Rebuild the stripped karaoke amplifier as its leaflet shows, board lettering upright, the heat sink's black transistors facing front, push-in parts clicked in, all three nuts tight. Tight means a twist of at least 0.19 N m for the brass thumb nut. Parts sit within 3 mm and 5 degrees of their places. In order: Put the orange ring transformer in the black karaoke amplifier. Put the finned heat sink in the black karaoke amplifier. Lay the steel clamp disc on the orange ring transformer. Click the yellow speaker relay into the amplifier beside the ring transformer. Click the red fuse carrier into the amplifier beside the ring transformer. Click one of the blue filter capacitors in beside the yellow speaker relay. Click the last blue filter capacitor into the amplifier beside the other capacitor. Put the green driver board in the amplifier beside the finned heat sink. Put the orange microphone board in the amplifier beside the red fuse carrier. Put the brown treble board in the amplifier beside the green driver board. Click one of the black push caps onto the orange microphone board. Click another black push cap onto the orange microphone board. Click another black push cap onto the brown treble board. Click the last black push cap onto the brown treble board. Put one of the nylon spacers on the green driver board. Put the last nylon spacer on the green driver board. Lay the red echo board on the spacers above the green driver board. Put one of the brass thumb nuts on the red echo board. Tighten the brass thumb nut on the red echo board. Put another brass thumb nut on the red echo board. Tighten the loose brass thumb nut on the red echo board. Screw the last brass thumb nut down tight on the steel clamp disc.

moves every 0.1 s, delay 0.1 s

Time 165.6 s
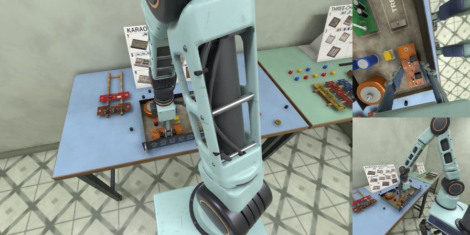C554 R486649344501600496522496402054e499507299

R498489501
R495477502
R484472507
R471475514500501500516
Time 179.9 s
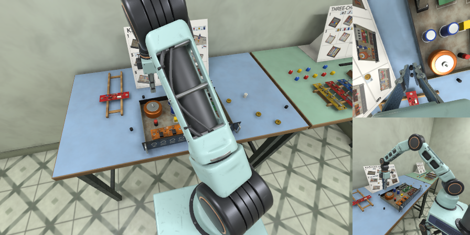C554 R469640398499600501521501402012e488527324

R527489458499500499500
R527492457
R527495457
R527498457
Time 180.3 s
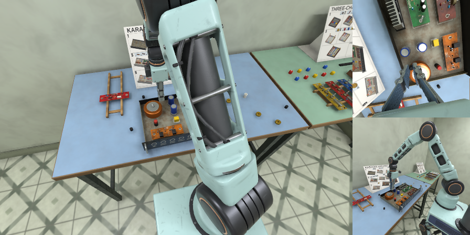C554 R481636379499600501521501402012e495513310

R527501457
R528503457
R527505458
R523509463
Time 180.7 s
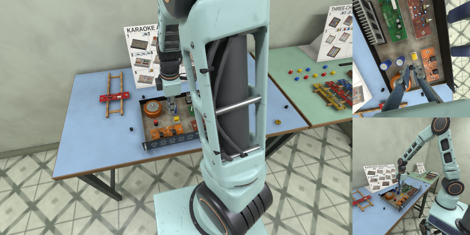C554 R492636360499600501521501402012e503505298

R519514470
R511514482
R505512493
R501507498
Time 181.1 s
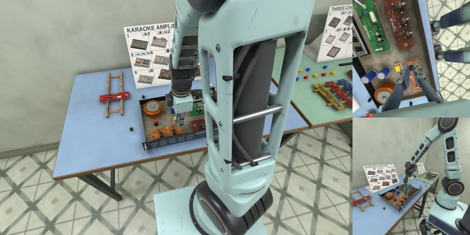C554 R500641347499600501521501402012e508502293

hold
R500500500
hold
hold
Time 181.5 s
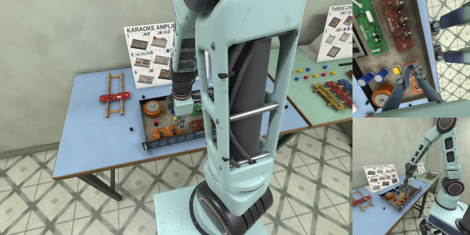C554 R501643347500600500521500402012e507503294

R500501501
R501502501
R501503501
R500503500
R500504500
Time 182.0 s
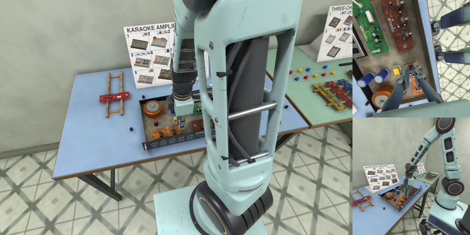C554 R501644347500600500521500402012e507503295

R500504500
R500505500
R501506500
R501506500
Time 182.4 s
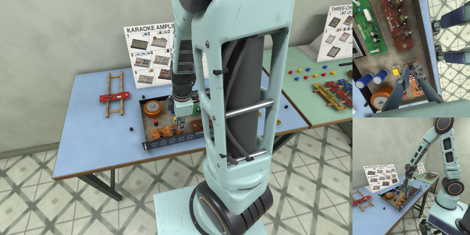C554 R501645347500600500521500402012e506504297

R501505500
R500507500
R501509500
hold
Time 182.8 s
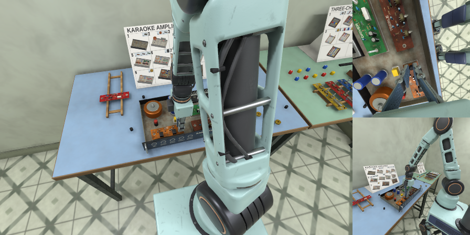C554 R501647347500600500521501402012e506504298

hold
R501504500
R501500500499500499510
R501500500499500499508
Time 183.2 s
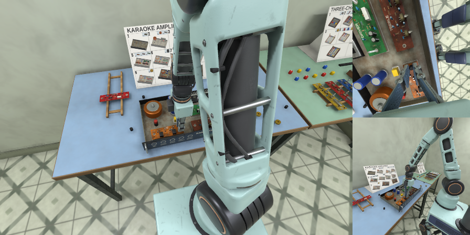C554 R501647347499600500521501402012e506504298

R500500500500500500500
hold
R499497500
R499486500500498500500
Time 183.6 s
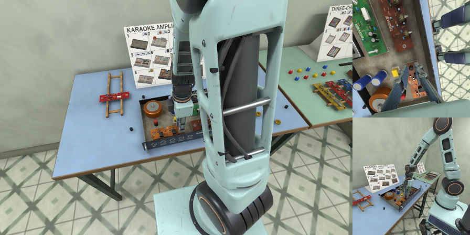C554 R501647347500600500521500402021e505504298

R496473500500497500500
R484468501500494500500
R469472502500491500509
R457488502500490500500
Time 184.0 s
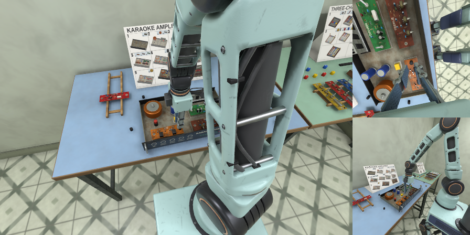C554 R497637347499600500526500403021e508501290

R451505502500491500500
R448515503499491500500
R448517503500490500500
R449518502500490500500
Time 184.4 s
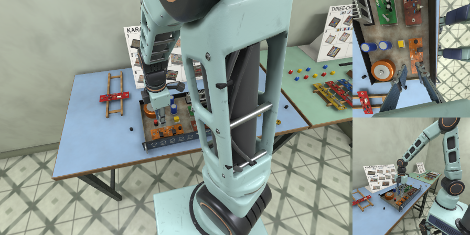C554 R477636349500600500539500408030e501504292

R450517502500491501500
R452516503500491501500
R457514502501492501500
R467511501501494501500
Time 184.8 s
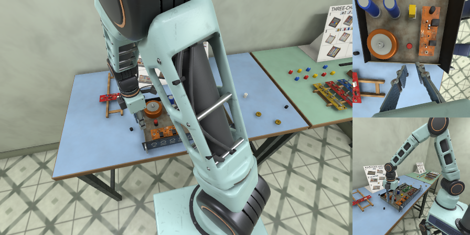C554 R455644350501600499552499415030e488511299

R478507501500496501500
R490503501500498501500
hold
hold
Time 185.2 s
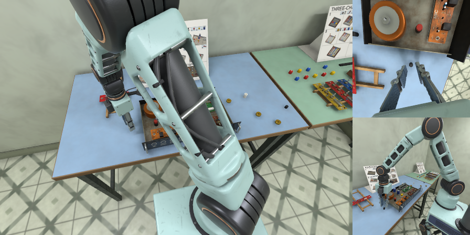C554 R445647351501600500558499418030e482515301

hold
R501508500
R501515500500499501500
R500515500
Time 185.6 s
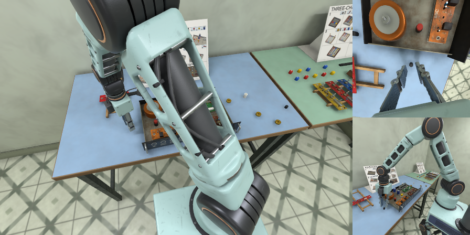C554 R445648351500600500558500418030e481515302

R500509500
R500506500
R500504500
hold
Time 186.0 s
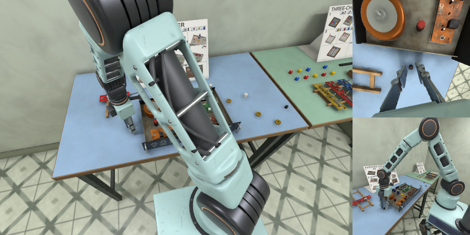C554 R445653351499600500559500419030e480517304

hold
R500500500500500500470
hold
R500501500
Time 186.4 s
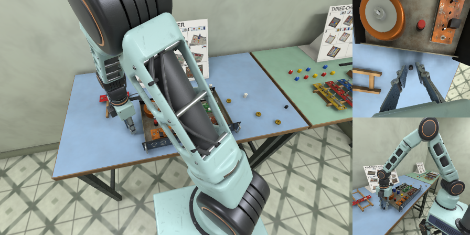C554 R445654350499600500559500419026e480518304

hold
hold
hold
R500499500500501500500
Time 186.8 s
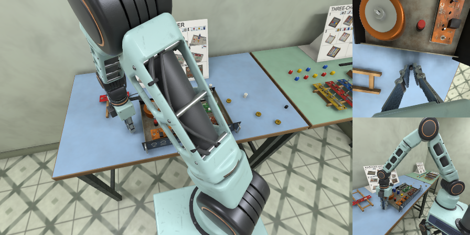C554 R445654350499600500559500419013e480518304

R505490498500503500500
R512480496500505500500
R522473492500510500500
R530473489500515499500
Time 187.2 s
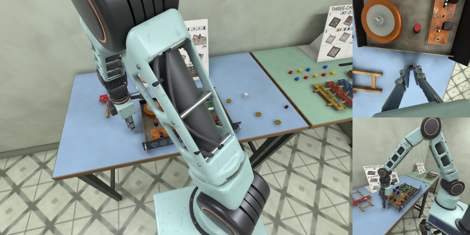C554 R448649350499600500555501417013e483515302

R536478487500517499500
R539485486499517499500
R537495487499516499500
R531504489500513499500
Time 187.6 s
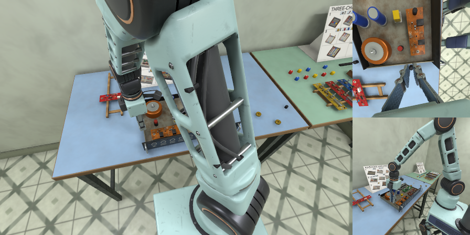C554 R462640344499600501534501406013e494506292

R521508493500508499500
R510508496500504500500
R504506499
hold
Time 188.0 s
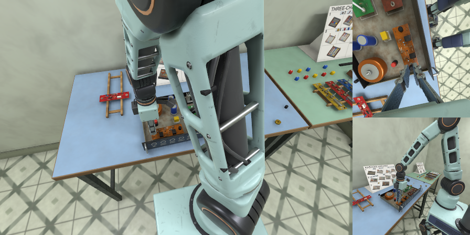C554 R472642340499600500520501402013e497504291

R500500500
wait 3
R500501500
R500502500499500499500
R500503500
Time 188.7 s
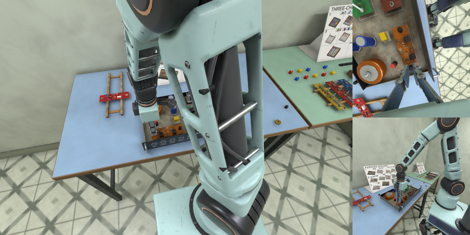C554 R472643340499600501520501402013e497504291

R500504500
R500504500
R500503500
R500504500
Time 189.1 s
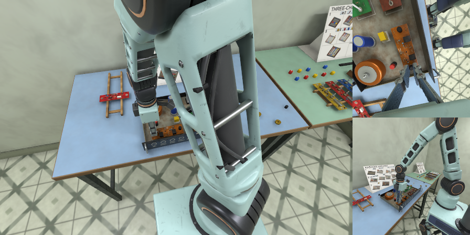C554 R472644340500600500520500402013e495505292

R501505500
R501506500
R501506500
R501506500
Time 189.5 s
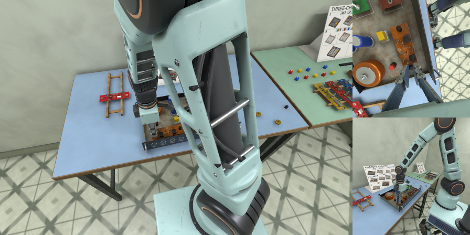C554 R472646340500600500520500402013e495506293

R501508500
R501509500
hold
hold
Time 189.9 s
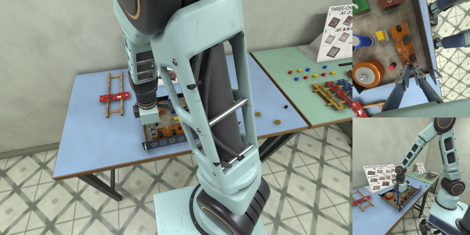C553 R472647341500600500520500402013e494506294

R501504500
R501501500500500499510
R500500500500500500508
hold
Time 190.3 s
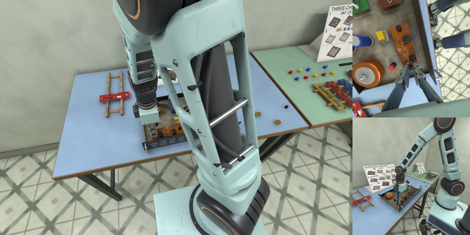C554 R472646340500600500520499402014e494506294

hold
R500498500
R500487500
R499473504500499500500
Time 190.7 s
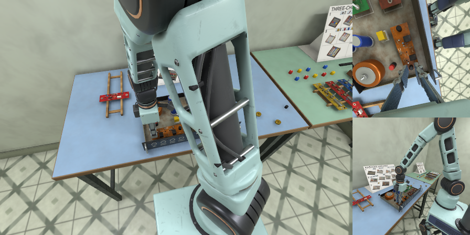C554 R472646340500600499520499402021e495506293

R495464514500497500500
R489465527500496500509
R484478539500496499500
R482492547500496499500
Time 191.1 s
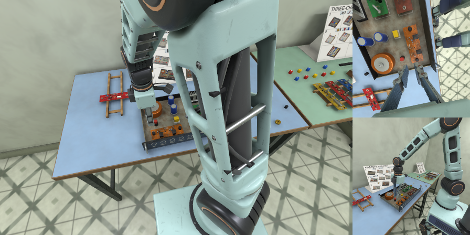C554 R469631349500600500524500403024e499503289

R480502551500496500500
R480505551500496501500
R481507550501496501500
R482509551501496500500
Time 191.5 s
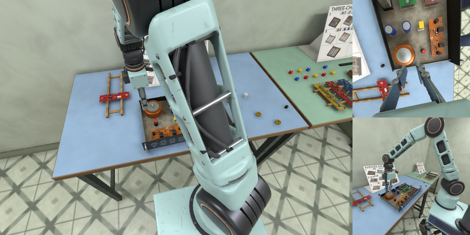C554 R461631370500600499530499405030e490511302

R485513551501496500500
R487517550501496501500
R490522544501496501500
R493526536501497501500
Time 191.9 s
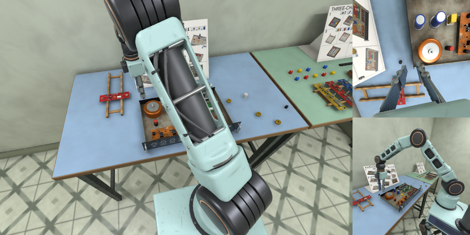C554 R455637392501600499536499407030e483525318

R496524523502498501500
R498519511502498501500
R499510503
hold
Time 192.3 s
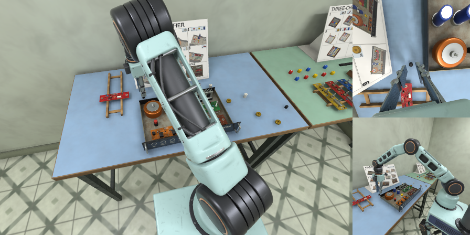C554 R454647401500600500540500408030e481536328

hold
hold
R499507500
R499514500500501500500
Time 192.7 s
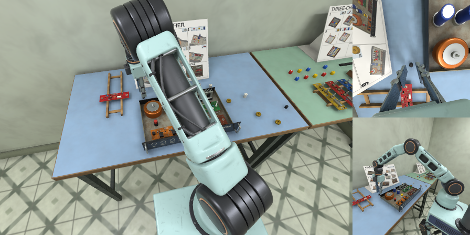C554 R454647401500600500540500408030e481536328

R500514500
R501510500
R500506500
R500504500
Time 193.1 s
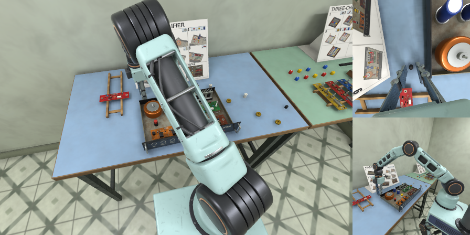C554 R454653401500600500539500408030e480539329

R500502500
hold
R500500500500500500470
R500501500
